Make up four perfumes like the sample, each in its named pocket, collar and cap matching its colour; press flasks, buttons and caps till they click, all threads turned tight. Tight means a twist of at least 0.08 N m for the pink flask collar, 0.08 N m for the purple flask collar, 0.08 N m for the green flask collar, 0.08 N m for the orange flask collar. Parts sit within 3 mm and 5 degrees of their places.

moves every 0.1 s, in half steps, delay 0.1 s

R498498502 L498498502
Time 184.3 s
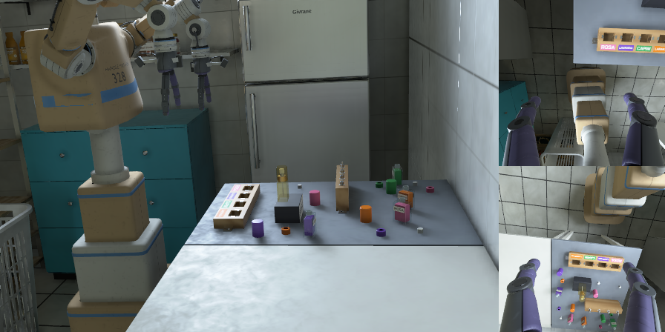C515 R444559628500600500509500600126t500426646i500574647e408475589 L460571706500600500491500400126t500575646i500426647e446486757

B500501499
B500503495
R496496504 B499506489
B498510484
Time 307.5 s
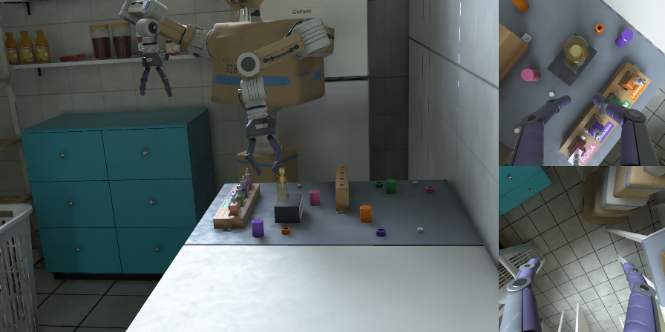C515 R408568768500600500578500438126t500426646i500574647e388493818 L508613642511596475417495444034t500525646i500475646e546522668

L592500562504434498500e538478498
L596502560504434498500e542488498
L596504556504434498500e550490498
L598506552504436498500e556494500
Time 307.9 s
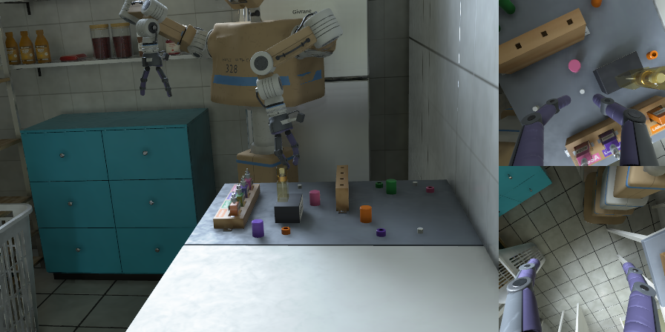C515 R408568768500600500578500438126t500426646i500574647e388493817 L527613654521596484451496413034t500525646i500475646e555517667

L598506550504436498500
L600508546504436498500
L600508542502436498500
L600510538502436500500
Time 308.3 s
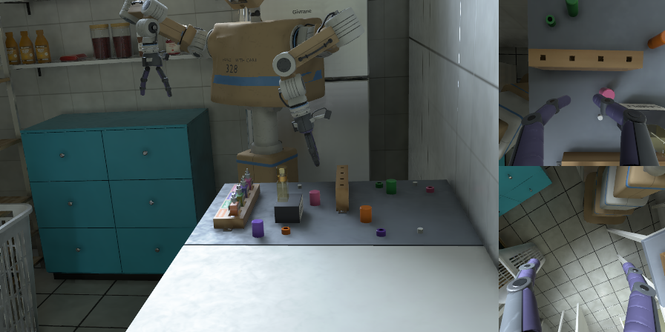C515 R408568768500600500578500438126t500426646i500574647e388493817 L547615664526597496495498400034t500525646i500475646e570517668

L602512536502434500500
L602516534502436500500
L602518530502436500500
L600522526502434500500
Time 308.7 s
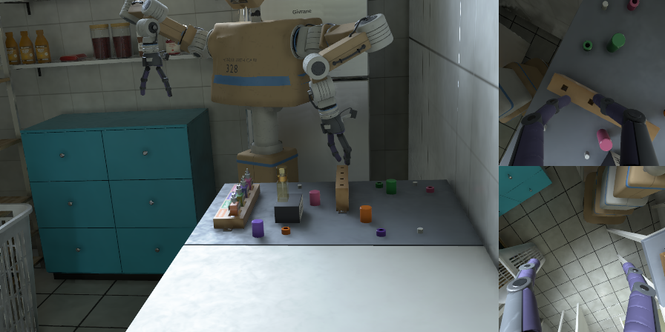C515 R409568768500600500578500438126t500426646i500574647e388493817 L569618671524597510541499409034t500525646i500475646e593523674

L598524522500436498500
L572522516500450498500
L542514510500468498500
L526512508500478500500
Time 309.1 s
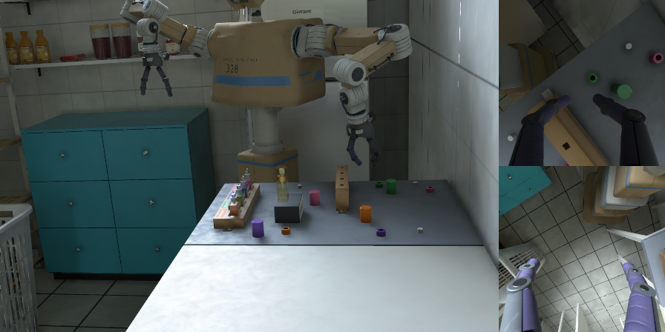C515 R409568768500600500578500438126t500426646i500574647e388493817 L586623675518597519574500432034t500525646i500475646e611532686

L524512508500478500500
L528512508500478500500
L530514506498476500500
L532526506498466500500
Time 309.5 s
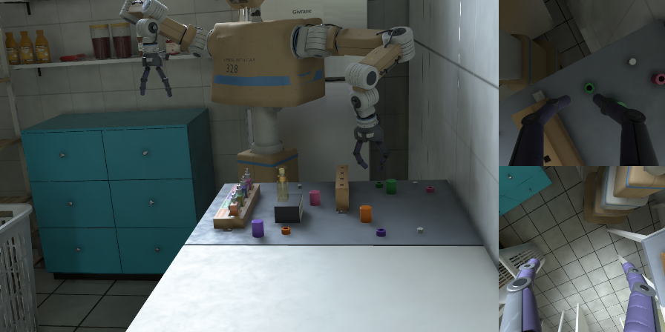C515 R409568768500600500578500438126t500426646i500574647e388493817 L591627676514596522584500446034t500525646i500475646e615534690

L530536506500462498500e506498506
L520536504500474500500e498494494
L508528502498488500500e494496490
L500512502498496500500e496500494
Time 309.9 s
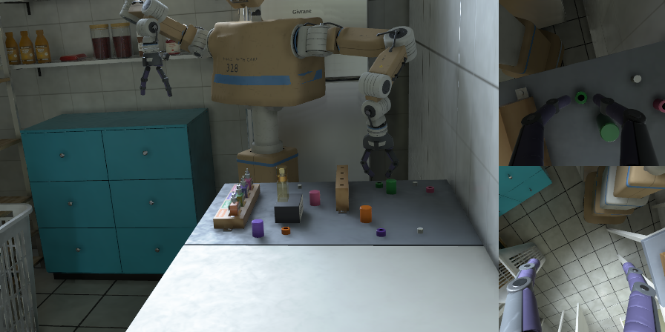C515 R409568768500600500578500438126t500426646i500574647e388493817 L596634676509596525594500465034t500525646i500475646e616535692

Le500500496
hold
hold
hold
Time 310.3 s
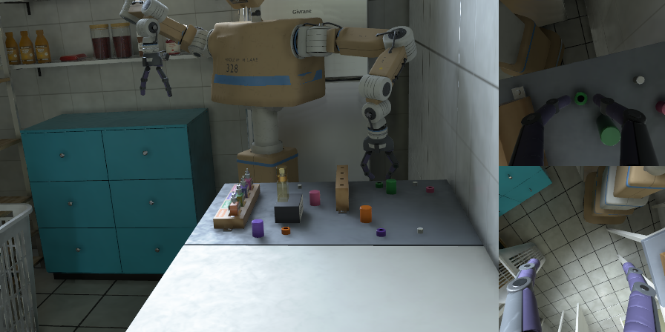C515 R409568768500600500578500438126t500426646i500574647e388493817 L596635676509597524594500466034t500525646i500475646e616535692

hold
hold
L496496502
L494496502
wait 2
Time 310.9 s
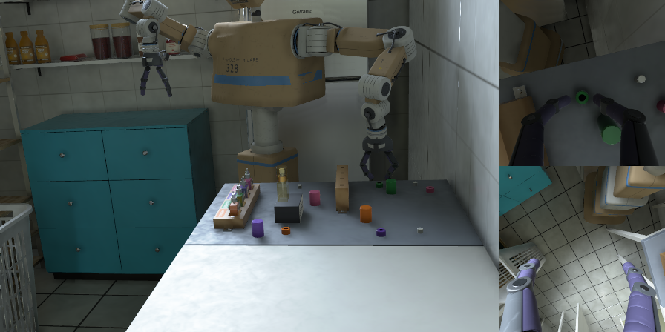C515 R409568768500600500578500438126t500426646i500574647e388493817 L596635676509597524594500466034t500525646i500475646e616535691

hold
L500504502
L500512502
L500518502
L500522502t500495500i500504500
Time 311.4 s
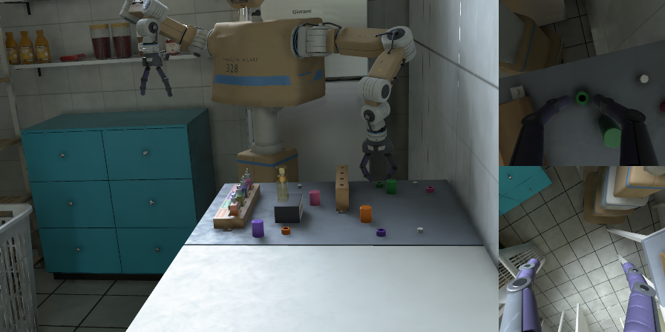C515 R409568768500600500578500438126t500426646i500574647e388493817 L596637676509597524594500466034t500525646i500475646e615535690

L500518502
L500508502t500495500i500504500
L500502504t500495500i500504500
Lt500495500i500504500
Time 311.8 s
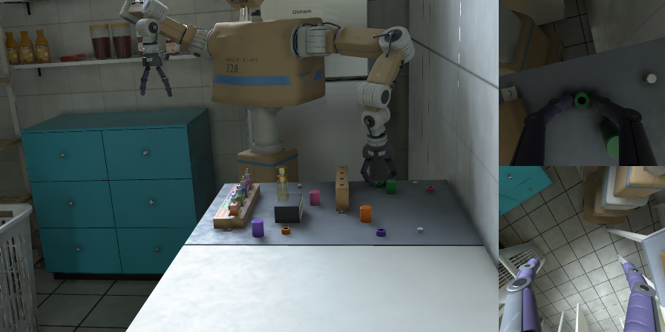C515 R409568768500600500578500438126t500426646i500574647e388493817 L596641676509597524594500466025t500520646i500479646e613535688

Lt500495500i500504500
Lt500499500i500500501
Lt500495498i500507498
Lt500490496i500514495
Lt500486494i500519492
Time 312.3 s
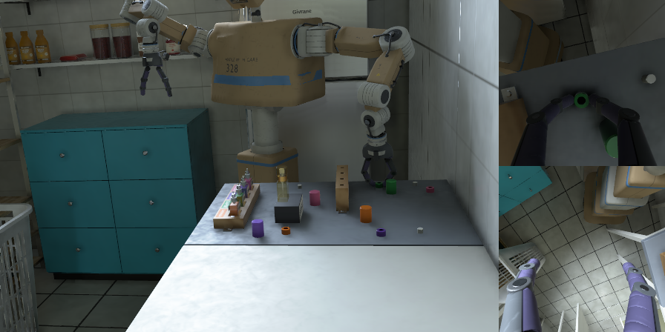C515 R409568768500600500578500438126t500426646i500574647e388493817 L596641676509597524594500466021t500518646i500481647e613535688

hold
L498494502t500487495i500518493
L496478500500496500500
L490460496500492500500t500489496i500515494
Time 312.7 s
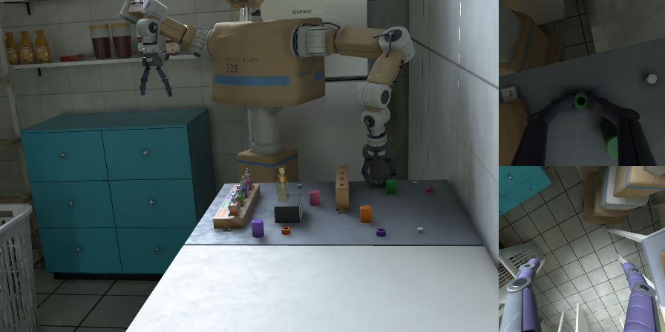C515 R409568768500600500578500438126t500426646i500574647e388493817 L596641676509597524594500466018t500517645i500482646e613535688

L478442490500482500500t500491497i500514495
L464432482500472500500t500489496i500516494
L448434470502466500500t500488495i500517493
L438444462502464500500t500487495i500518493
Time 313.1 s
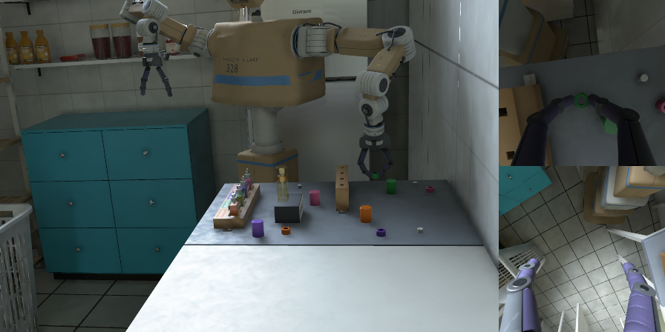C515 R409568768500600500578500438126t500426646i500574647e388493817 L591630673506597525597500478018t500517646i500482646e615534690

L428454456500464500500
L422458454500462500500
L416464454500464500500
L410468454500464500500
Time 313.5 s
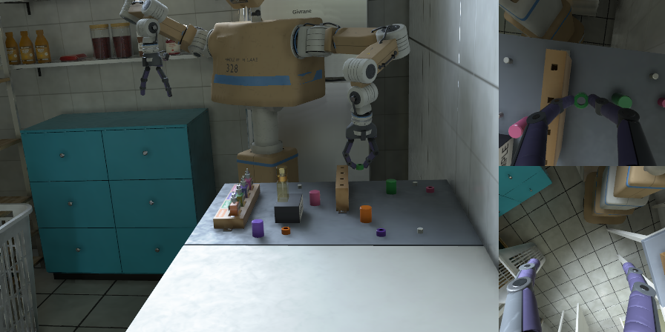C515 R409568768500600500578500438126t500426646i500574647e388493817 L577621664499597526600500504018t500517646i500482646e608531683

L410474456500464500500
L408478456500466502500
L406480460500466502500e428482466
L404482464500466500500
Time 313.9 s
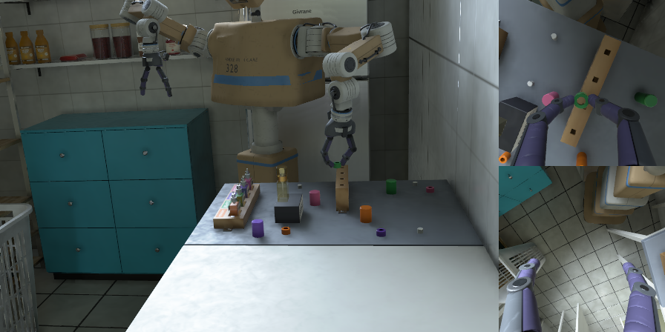C515 R409568768500600500578500438126t500426646i500574647e388493817 L557615654493597525596500530018t500517646i500482646e594528674

L404484466498468500500
L402486470498468500500
L398488472498466502500
L400490476498468502500
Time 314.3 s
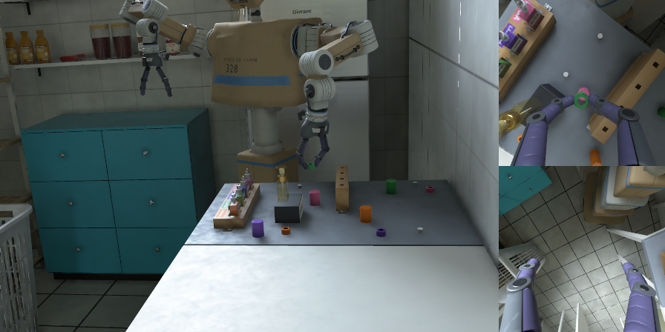C515 R409568768500600500578500438126t500426646i500574647e388493817 L536613646487597523586499552018t500517645i500482646e579526668

L398492478500466500500
L400494480500466500500
L398496484498466502500
L398496488498466502500
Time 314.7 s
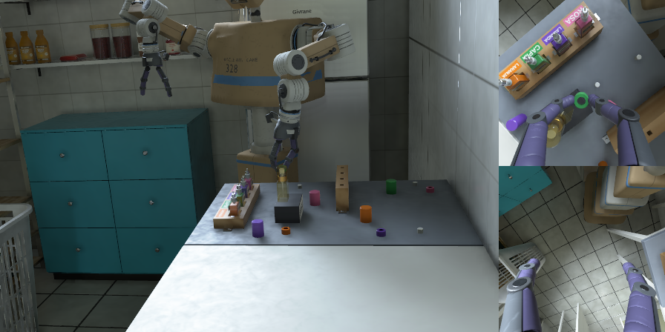C515 R408568768500600500578500438126t500426646i500574647e388493817 L515612640482596519570499571018t500517645i500482646e562527666

L404498492498466500500
L408502494498466500500
L424506494498468500500
L440510494498470500500
